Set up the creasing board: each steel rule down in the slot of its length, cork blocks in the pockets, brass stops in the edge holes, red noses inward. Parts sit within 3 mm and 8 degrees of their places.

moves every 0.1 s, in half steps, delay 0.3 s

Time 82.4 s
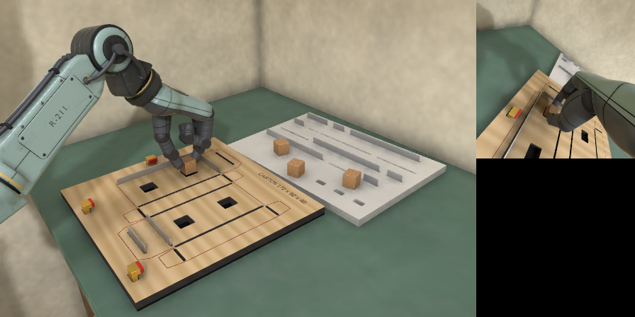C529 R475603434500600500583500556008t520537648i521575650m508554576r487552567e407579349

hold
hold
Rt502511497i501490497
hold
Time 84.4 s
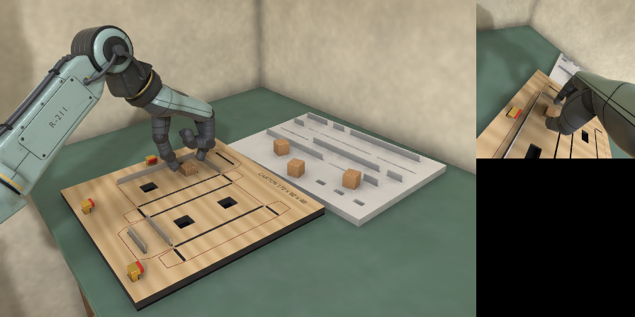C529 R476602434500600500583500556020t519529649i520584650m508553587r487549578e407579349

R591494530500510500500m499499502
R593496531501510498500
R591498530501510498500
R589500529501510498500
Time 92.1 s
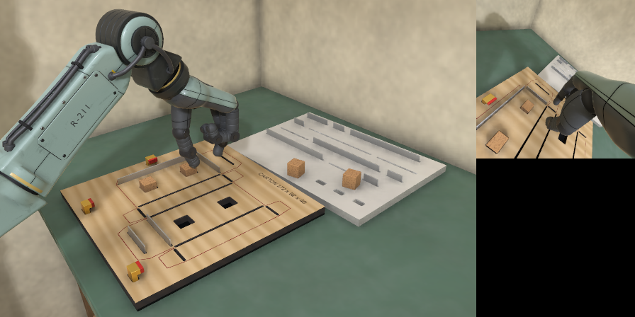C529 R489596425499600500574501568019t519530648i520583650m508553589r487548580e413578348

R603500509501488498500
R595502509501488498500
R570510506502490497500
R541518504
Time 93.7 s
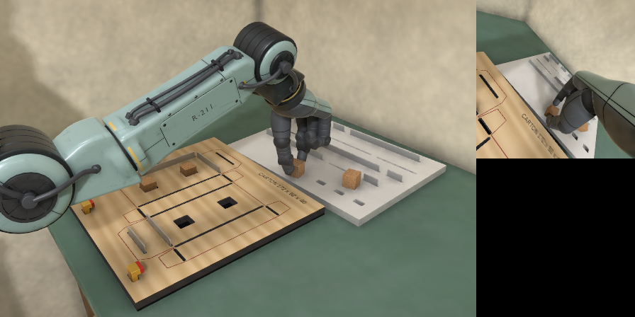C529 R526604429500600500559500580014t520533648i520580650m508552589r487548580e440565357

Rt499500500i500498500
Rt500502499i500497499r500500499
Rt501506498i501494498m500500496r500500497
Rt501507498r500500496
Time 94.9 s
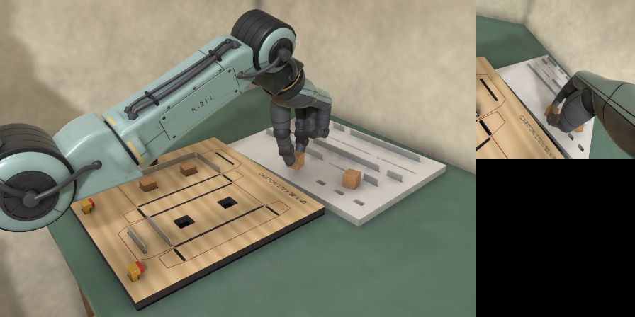C529 R524597427501600500561500579008t520537648i521575650m508553581r487549572e440566357

R410500440499524502500
R412506441499524502500
R424522449499524502500m500501498r500501498
R437540460498520503500
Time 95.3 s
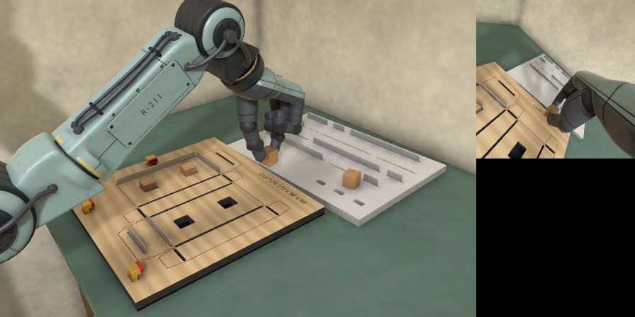C529 R510592418501600500572499569008t520537648i521575650m508553578r487550569e430572352

R464546478498512503500
R488542492
R500524500
R500508500
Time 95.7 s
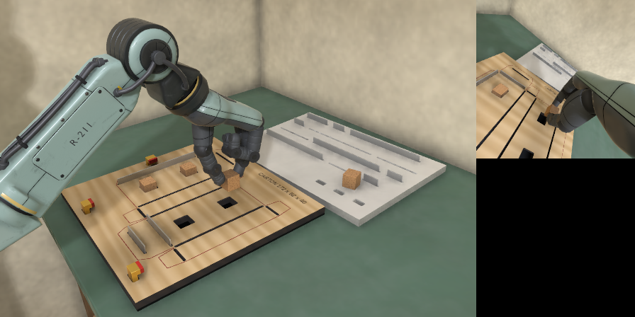C529 R495598407500600500582500557008t520537648i521575650m508554576r487551567e412579342

hold
hold
R499504502500498500500
R499508502
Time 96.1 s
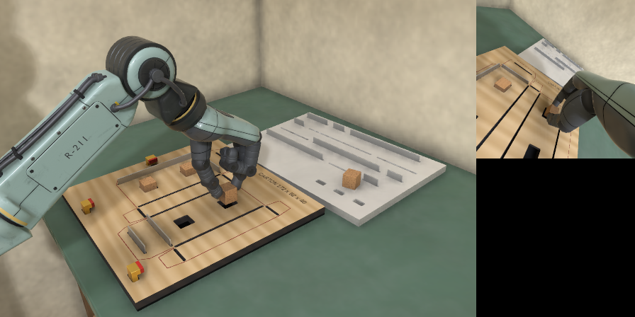C529 R495602407500600500583501556008t520537648i521575650m508554576r487551567e409580340

R500510500
R500508500
R500506500
R500506500
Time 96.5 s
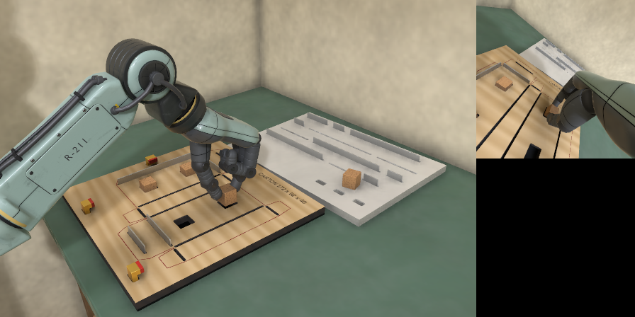C529 R494603407500600500582501557008t520537648i521575650m508554576r487551567e409580340

R500506500
hold
hold
hold
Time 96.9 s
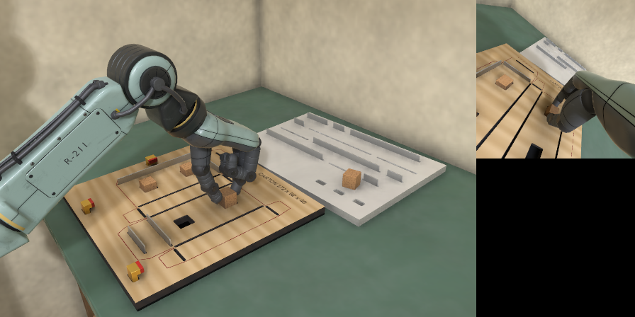C529 R494605407500600500582501557008t520537648i521575650m508554576r487551567e409580340

R500504500t501505499i501495499
R500508500t500501500i500499500
R498508499t500499500i500501500
hold
R500502500t500499500i500501500
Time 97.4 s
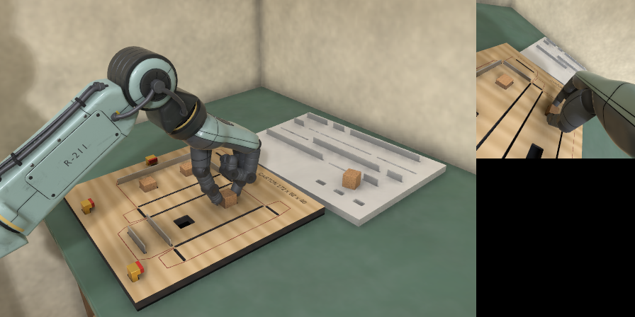C529 R494605407500600500582500557009t520537648i521576650m508554576r487551567e408581339

Rt500499500i500501500
Rt500495500i499506500m500500501r500500501
Rt500493500i499508500m500500502r500498506
Rt500495500i498508500m500499509
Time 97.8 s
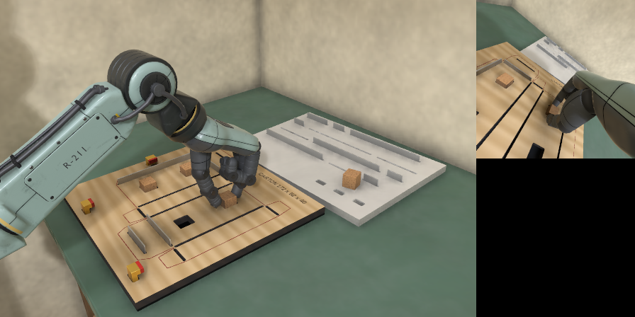C529 R494606407500600500582500557011t519535648i521577650m508554576r487551567e408581339

R500492500i499506500m500500507r500499506
R500474500i499504500m500499505r500499507
R515460503500496500500i500499500m500500503r500499506
R543454507500490500500
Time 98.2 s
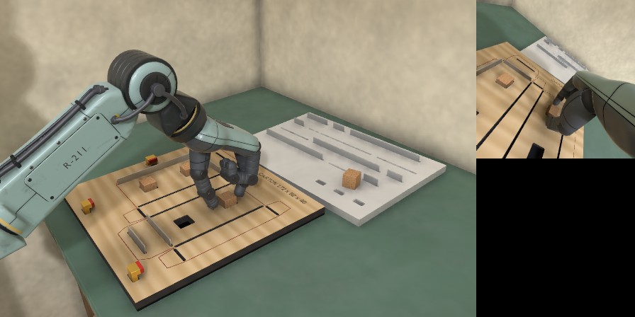C529 R494606407500600500582500557020t519529648i520584650m508553581r487549572e408581339

R572462512500486500500i500497500m500500503r500500502
R593480516500484500500m500500503
R601494518500482500500
R604496517501482498500i500499500m500500503
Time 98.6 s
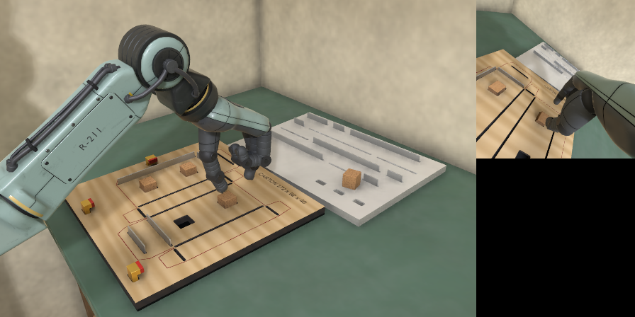C529 R501598408500600500579500561021t519529648i520585650m508553585r487548579e414579342

R603498516501482498500
R600500517501482498500
R597500517501484498500
R591500515501486498500
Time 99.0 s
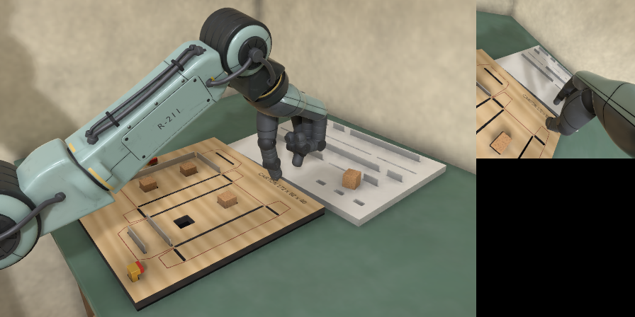C529 R523596412499600499570501571020t519529648i520584650m508552588r487548580e433571349

R576504513502486497500
R550514507502490497500
R524518504
R508512503
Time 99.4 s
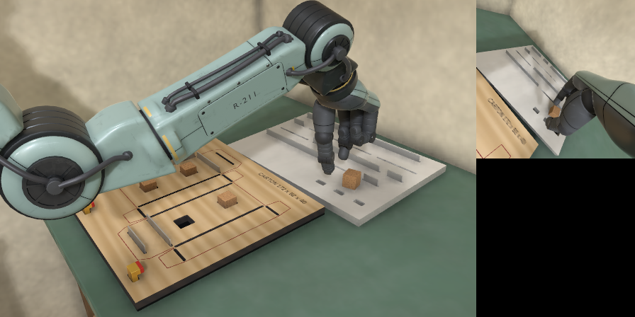C529 R544596416499600499560501580020t519529648i520583650m508552589r487548580e451559354

hold
hold
R500520500
R500534500500502500500t500503500i500496500
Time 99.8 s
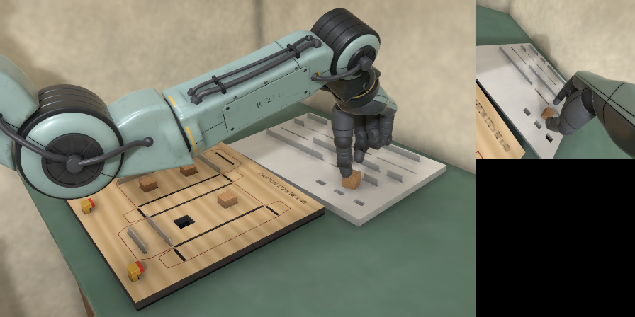C529 R549599417500600500558500582020t519529648i520583650m508552589r487548580e457554356

R498526499t500504500i500495500
R499508502
Rt500503500i501495500
Rt500503500i501495500
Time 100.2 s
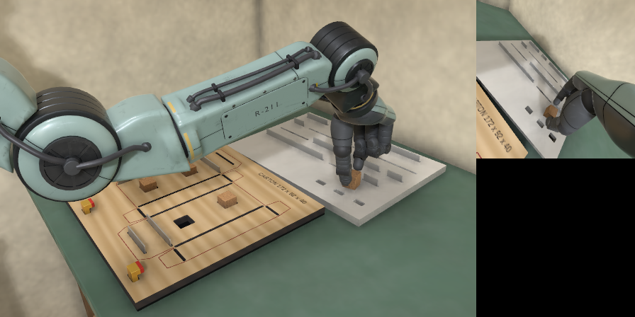C529 R549603417500600500559500581018t519530648i520582650m508552589r487548580e457554355

Rt500503500i501495500
Rt500503500i500495500
Rt500501500i500499500
Rt500504499i500495498m500500499r500500499
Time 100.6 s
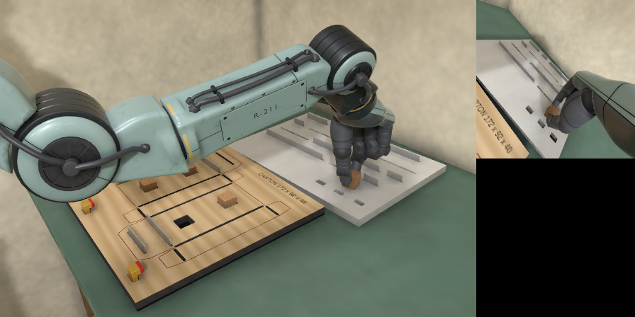C529 R549604417500600500559500581011t519534648i521576650m508552589r487548580e457554355

Rt501507498i501493497m500500496r500500496
Ri501493498
R500498500t501509498i501492498m500500496r500500496
R500480500t501511498i502490498m500500496r500500497
R497460498i502489497m500500496r500500497
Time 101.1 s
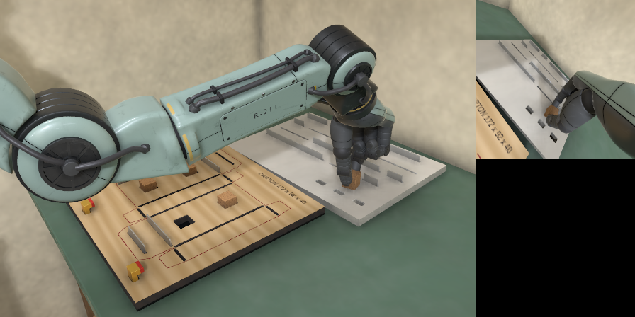C529 R549604417500600500559500581010t519535648i521574650m508552588r487548578e456554355

R477450492500504500500m500500496r500500497
R451450486500508500500t501511497m500500496r500501497
R429468481500510500500
R415486476499510502500m500500497r500501497
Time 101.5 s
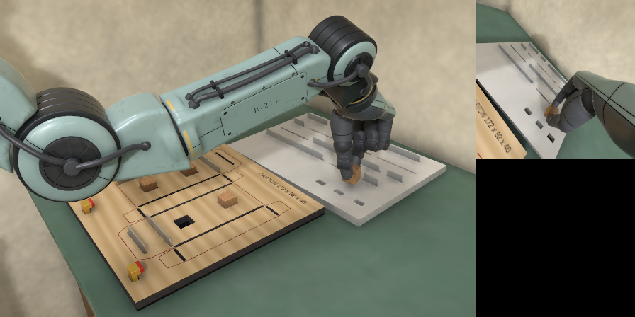C529 R549599417500600500559500581009t520536649i522574650m508553583r487549574e457554355

R405498472499512502500m500501497r500501497
R400502469499514502500
R398502470498514503500
R398502470498512503500r500502499
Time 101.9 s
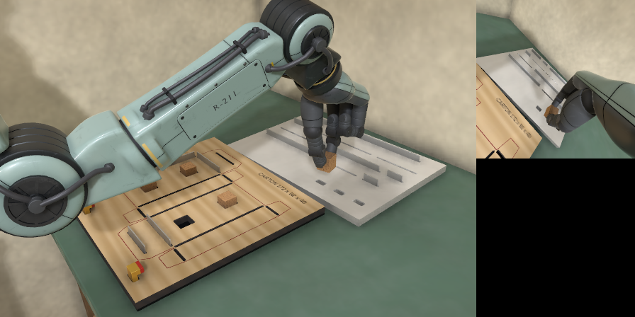C529 R534592413501600500564499577008t519536648i522574650m508553579r487550570e445564352

R395502470499512502500
R395502470501514503500
R396502468499514504500
R398504470498514503500
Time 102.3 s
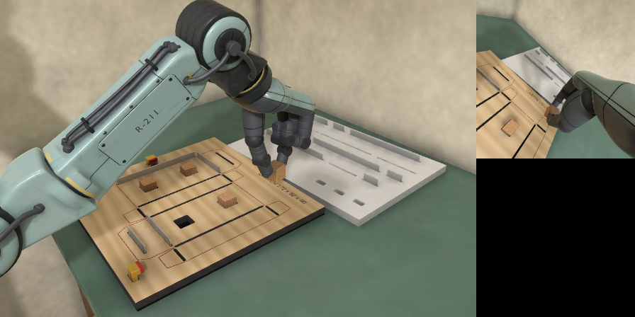C529 R509592405501600500573499569009t519536648i522574650m508554576r487551568e421577343

R407518474499512502500
R419536477499512502500
R448544484499508502500
R480542494
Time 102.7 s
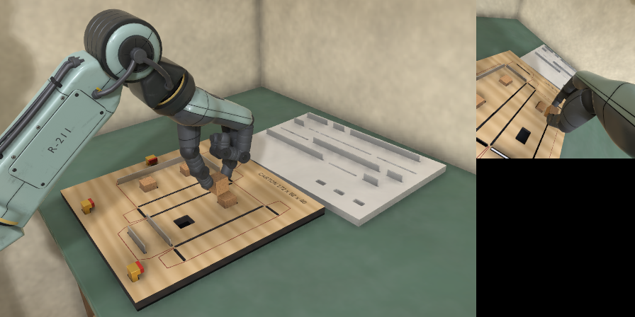C529 R489592399501600500579499561009t519536648i522574650m508554576r487552567e407581337

R497530501
R500512500499500502500
R500502500
hold
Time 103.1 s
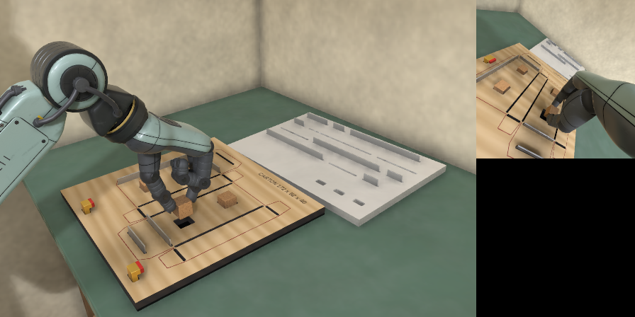C529 R477600395501600500583499556009t519536648i522574650m508554576r487552567e394583328

hold
R500502500
R499506502
R499508502
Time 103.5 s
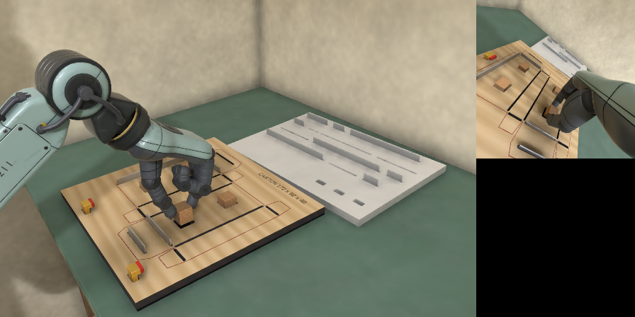C529 R477602395500600499583500556009t519536648i522574650m508554576r487552567e393583328

R501506503
R502506501
R500508500
hold
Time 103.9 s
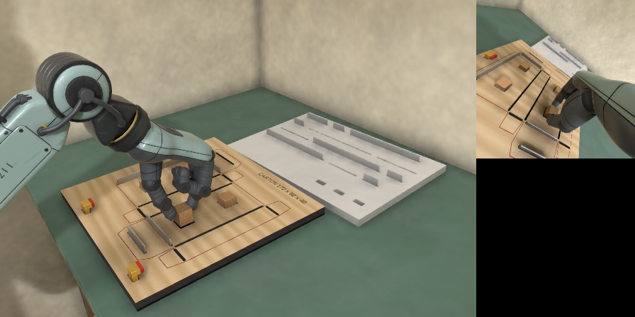C529 R477603395500600499583500556009t519536648i522574650m508554576r487552567e393583328

R500502500
hold
hold
R500504500t502510497i501491497
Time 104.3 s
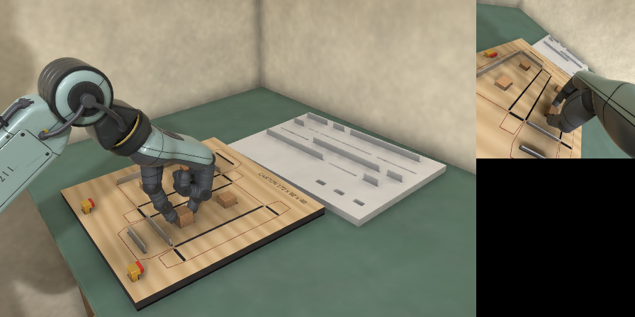C529 R477604395500600499583500556009t519536648i522574650m508554576r487552567e393583328

R498508499t501504499i500496499
R498508499t500499500i500501500
R500506500
Rt500499500
Rt500499500i500501500
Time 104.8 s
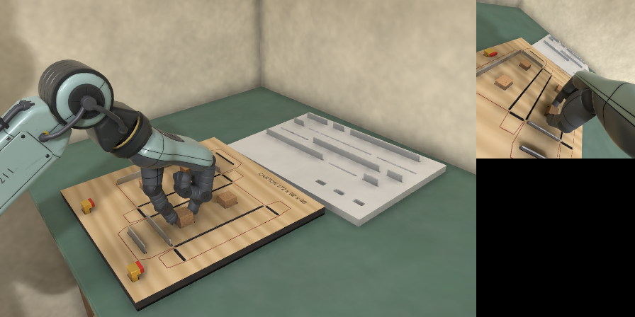C529 R477605395500600499583500556009t520536648i521574650m508554576r487552567e392583327

Rt500498500i500502500
Rt500494500i499507500m500500502r500499502
Ri498509500m500499506r500498506
Rt500497500i499506500m500498509
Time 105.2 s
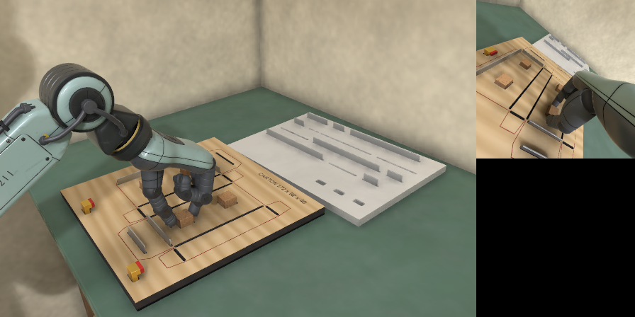C529 R477606395500600499583500556012t519533648i521576650m508554576r487552567e392583327

Rm500499509r500499506
Rm500498505r500499506
Rm499500503r500499506
R500488500m499501502r500499504
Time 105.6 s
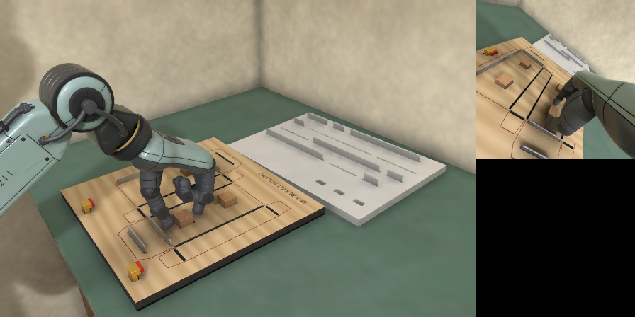C529 R477606395500600499583500556021t519528648i520584650m509552582r487550572e392583327

R500470500m500501502
R512450503m500501502
R532436510500498500500
R559446516
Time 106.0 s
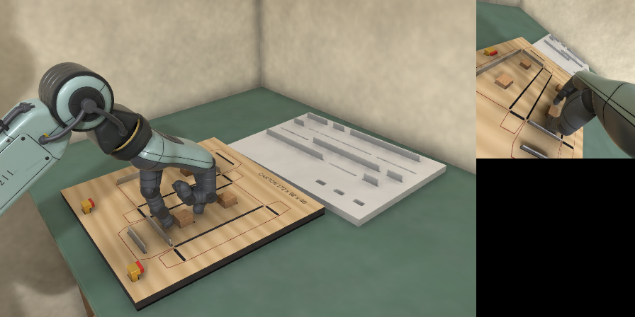C529 R477605395500600499583500556020t519529648i520584650m508551588r487549579e392583327

R584468523500498500500
R570486518
R530494508
R504498501
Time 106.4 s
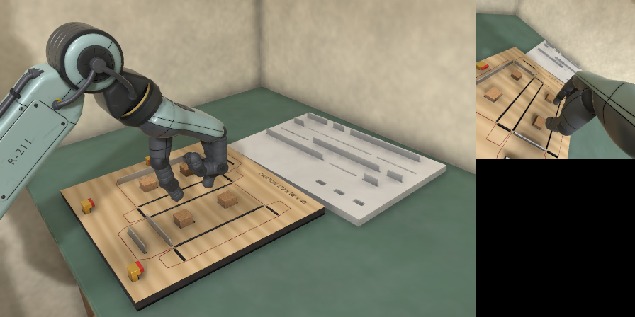C529 R484593397501600500582500557020t519529648i520584650m508552589r487549579e402582335

hold
hold
hold
hold
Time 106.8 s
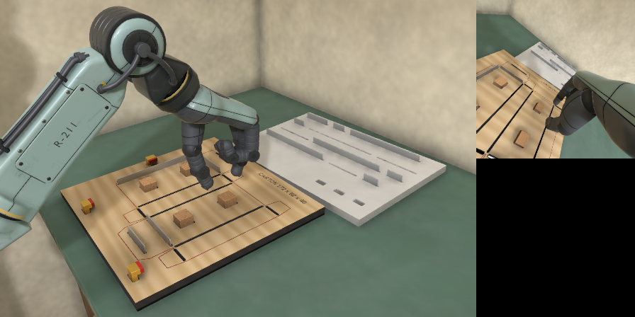C529 R494592400500600500582500558020t519529648i520584650m508552589r487549579e410580339

R500500500
hold
hold
hold
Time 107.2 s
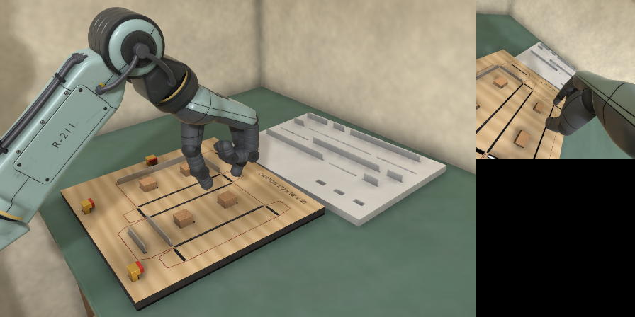C529 R494592400500600500582500557020t519529648i520584650m508552589r487549579e410580339

Rt500495502i500507502m500500506
R499500502t500482502i502517502m499505526
Rt500470501i505529501m498531551
Rt501468498i508530498m498565552
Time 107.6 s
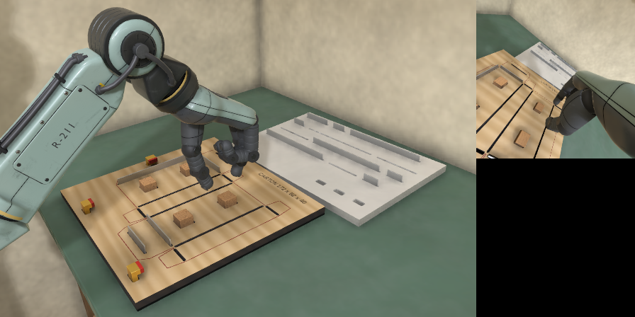C529 R494592400501600500582500557020t519529648i520584650m508552589r487549579e410580339

Rt501477498i507521498m499560533
Rt500485497i506512497m503539509
Ri503506498m503519500
hold
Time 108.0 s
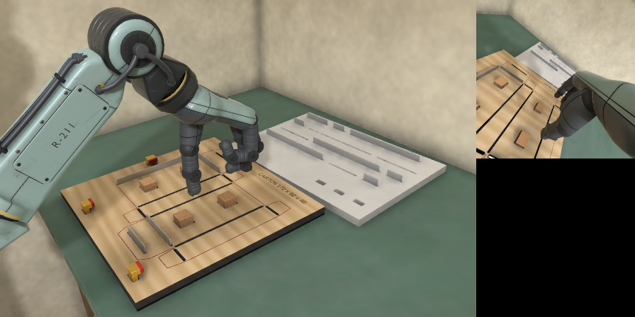C529 R493592400501600500582500557075t519502650i525612652m505579640r487549579e410580339

Rt500502500i501503499m500501500
R509502501t500508501i501500499m500491500
R519502503t500511501i500496499m500487500
R530504508t500512501i500493499m500488500
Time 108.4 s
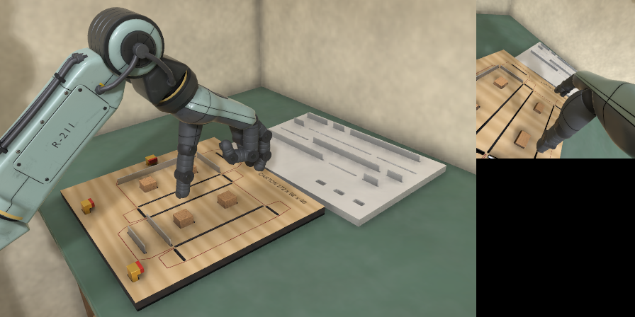C529 R493592400501600500582500557115t519487647i530620651m508623650r487549579e410580339

R542504513t500512500i500494498m500489500
R553506514501498498500t500511500i500494499m500489500
R564508516t500511500i500493500m500489501
R567508519t500511500i500490500m500489500
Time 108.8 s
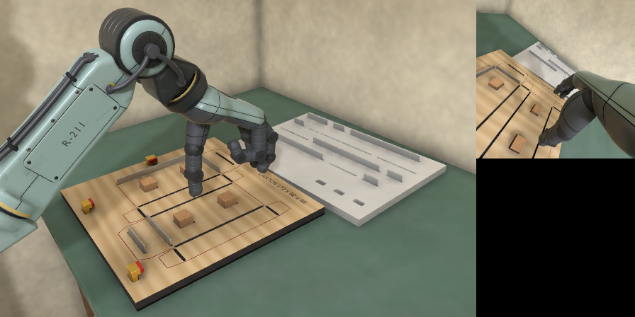C529 R497592401500600500582500558096t520498649i530614651m508612649r487549579e413579341

R569506520501500498500t500511500i500489500m500489500
R571506519t500510500i500489500m500489500
R571506519502498497500t500510500i500489500m500488500
R571504519t500509500i500489500m500488500
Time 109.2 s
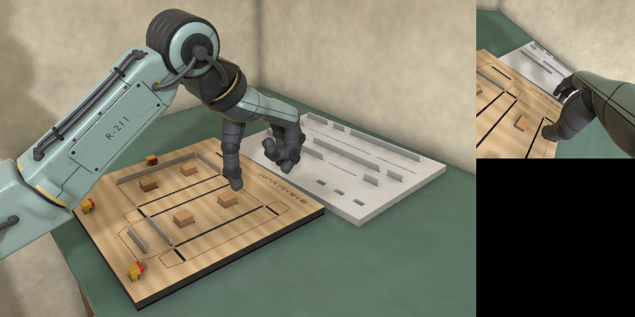C529 R511594405500600500581500558071t520511649i530606650m508598650r487549579e423576345

R570504518t500509500i500489500m500488500
R571502519t500509500i500489500m500493500
R571502519501498498500t500510500i500489500m500495500
R571500519t500510500i500489500m500496500
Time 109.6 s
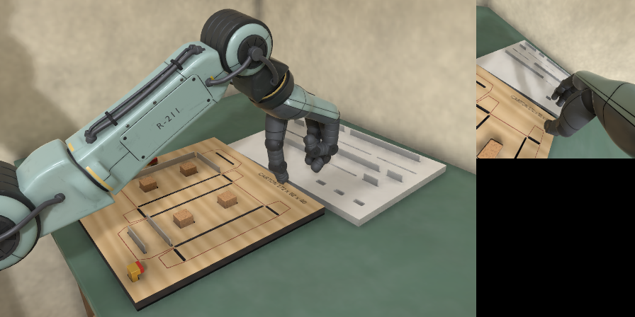C529 R527596409501600500581499559045t520524649i530592650m508584650r487549579e434571350

R571500519502500497500t500502499i500499499m500496499
R571500519502500497500t500499500i500499500m500499500
R571500519t500501500i500498500
R569500520502498497500t500502500i500498500m500499500
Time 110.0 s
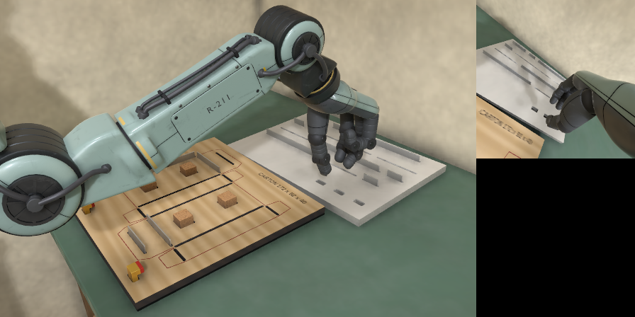C529 R542596414501600500580499560023t520535649i530578650m508575650r487549579e447562354

R563504518t501507499i500497499m500497499r500500498
R557510516t500502500i500498500m500499500r500500501
R547516512t500502500i500499500r500500501
R530520508t499498501i500501501m500502501
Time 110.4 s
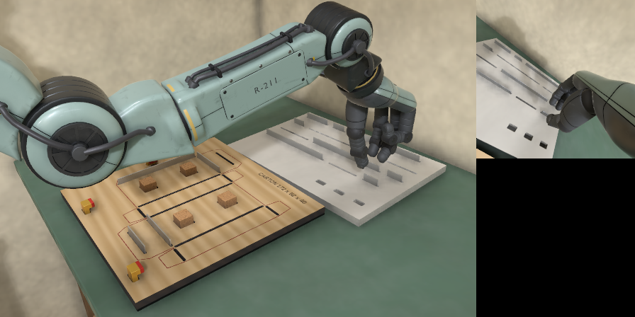C529 R558597418501600501579498561019t520536649i530576650m508574650r487549579e459551359

R514522504t499500500i500499500
R503520499i500499500m500501500
hold
R500502500
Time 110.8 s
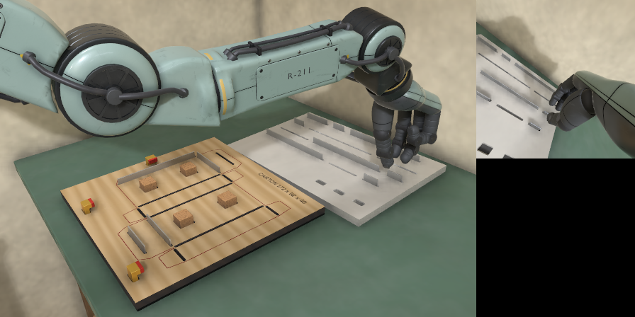C529 R568600421501600502579498561016t520539649i530574650m508573650r487549580e468539362

hold
hold
hold
hold
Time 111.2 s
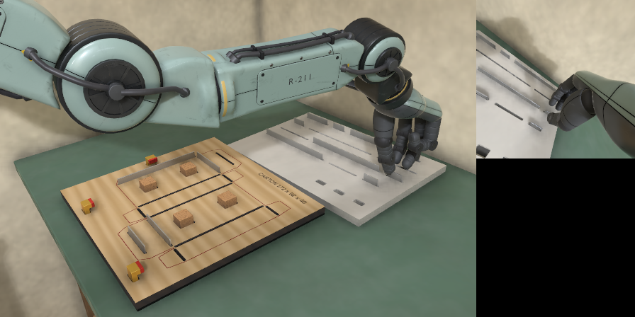C529 R569602421502600502579497561016t519539648i530574650m508574650r487549580e468538362

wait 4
R500498500
hold
hold
hold
R499516497t500502500i500497500m500497500
R499532497t500504500i500496500m500495500
R499524497i500496500m500495500
R500506500t500504500i500495500m500495500
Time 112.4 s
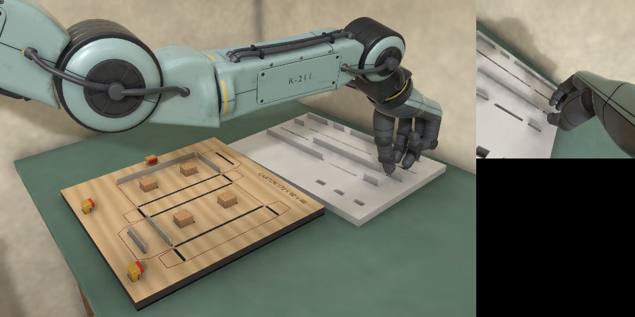C529 R569603421503600502579497561016t519539648i530573650m508574650r487549580e468539362

Rt500504500i500495500m500495500
Rt500504500i500495500m500495500
Rt500504500i500495500m500495500
Rt500504500i500496500m500499500
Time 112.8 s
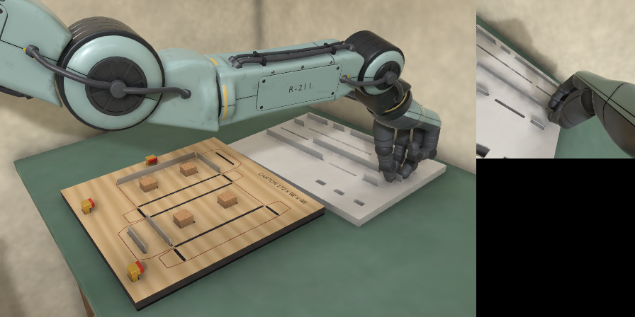C529 R569607421502600502579497561006t519543648i531568650m508568650r487549580e469538362

Rt500502499i500499499m500499499
Rt501506498i499498499m500497498r500500497
R500502500t501510496i499496498m499495497r500500496
Rt501509497
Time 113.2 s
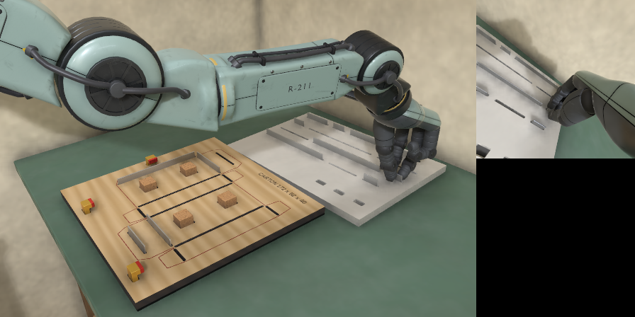C529 R569606421503600502579497561000t519546649i531564651m508565651r487549580e469538362

R500498500t501511496i499494497m499494497r500500497
R500482500t502514495i498492497m500492497r500500497
R498462499t502515495r500500497
R487450494r500500497
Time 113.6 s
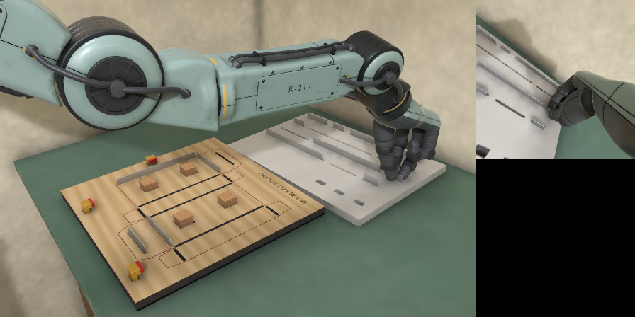C529 R569607421502600502579497561000t520547648i531564650m508564650r487549576e469538362

R478444490498500499500m499492496r500501497
R465454484r500501497
R452472478498500499500r500501497
R443488474497500498500
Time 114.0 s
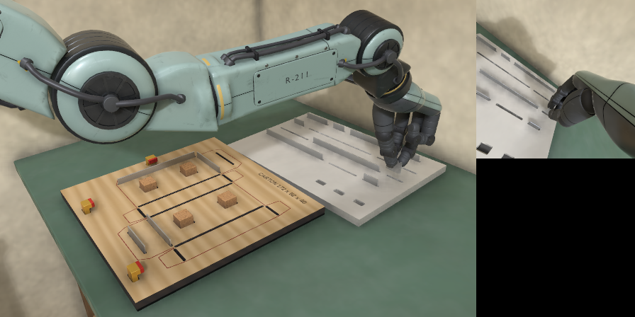C529 R567598420503600502579496561000t520547648i530564650m509563650r487549572e467541361

R435492471r500501498
R425496464496500499500
R416502460496502499500
R410504459496502499500r500501499
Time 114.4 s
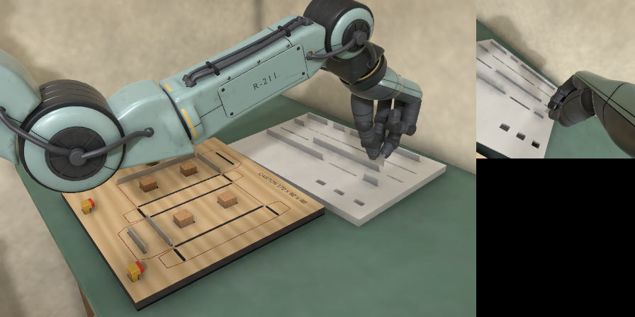C529 R556592415506600501579495561000t520547648i530564650m508563650r487550569e457553357

R406502456496500499500
R406502456496500499500
R406502456496502499500
R406502456496502499500
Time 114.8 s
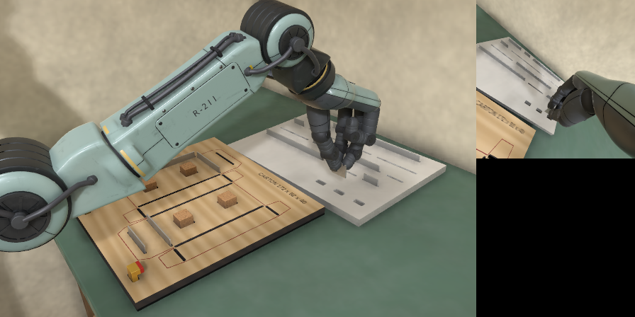C529 R538592406508600498580495560000t520547648i530564650m508563650r487551568e442566351

R406502456493500500500
R406502456493500500500
R406502456496502499500
R406502456496502499500
